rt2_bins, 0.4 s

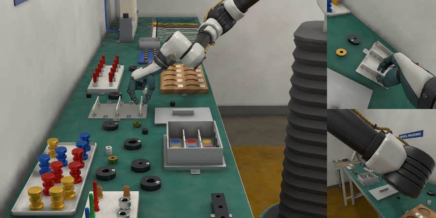R 363 -606 40, 4 -8 -100, 39 -92 9, 12, tips 15 34 124, 23 60 125, 6 60 125, -10 40 66, -21 39 60. Base. Camera 1681 34 551, -86 -37 -35, -39 92 0

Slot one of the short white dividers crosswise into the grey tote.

0 128 128 126 126 129 128 228 129 130 128 128 126 128 128 127 128 128 128 128 128 128 128 128 128 128
